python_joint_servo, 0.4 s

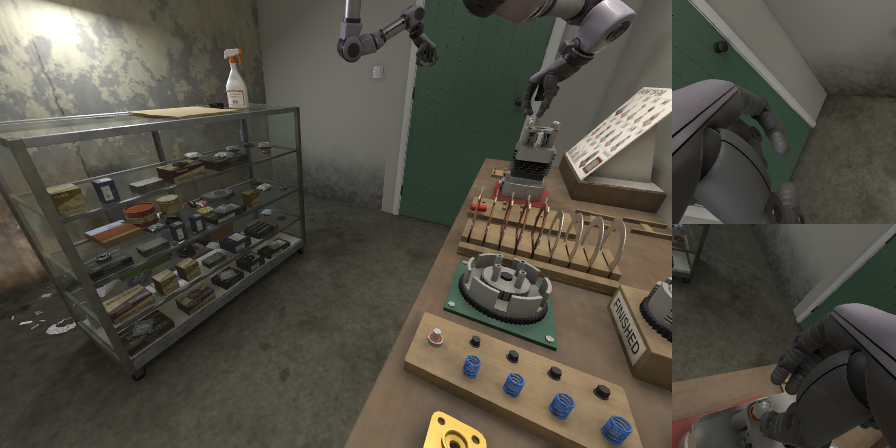R joints -6 36 99 72 -84 -81, 352 -362 1064, 0 0 -100, 10 100 0, 24, tips 15 27 125, 22 66 125, 5 66 125, -11 40 66, -27 37 59. L joints -5 14 126 10 -83 8, 431 315 1196, 0 0 -100, -100 0 0, 13, tips 15 -27 109, 23 -66 110, 5 -43 74, -11 -40 66, -27 -37 59. Torso joints 772. Base. Camera -475 -995 1143, 30 84 -46, 94 -33 1
right.servo_j([-0.102, 0.633, 1.720, 1.263, -1.473, -1.410])
right.gripper.move(0.024)
right.move_thumb(0.015, 0.027, 0.125)
right.move_index(0.022, 0.066, 0.125)
right.move_middle(0.005, 0.066, 0.125)
right.move_ring(-0.011, 0.040, 0.066)
right.move_little(-0.027, 0.037, 0.059)
left.servo_j([-0.094, 0.245, 2.200, 0.181, -1.450, 0.148])
left.gripper.move(0.013)
left.move_thumb(0.015, -0.027, 0.109)
left.move_index(0.023, -0.066, 0.110)
left.move_middle(0.005, -0.043, 0.074)
left.move_ring(-0.011, -0.040, 0.066)
left.move_little(-0.027, -0.037, 0.059)
torso.move(0.772)
base.move(0.000, 0.000, 0.000)

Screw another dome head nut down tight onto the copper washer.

right.servo_j([-0.146, 0.631, 1.723, 1.243, -1.355, -1.314])
right.move_index(0.023, 0.066, 0.125)
right.move_ring(-0.011, 0.041, 0.066)
right.move_little(-0.027, 0.038, 0.059)
left.move_thumb(0.015, -0.027, 0.108)
left.move_ring(-0.012, -0.040, 0.065)
left.move_little(-0.027, -0.038, 0.059)
base.move(0.000, 0.000, -0.001)
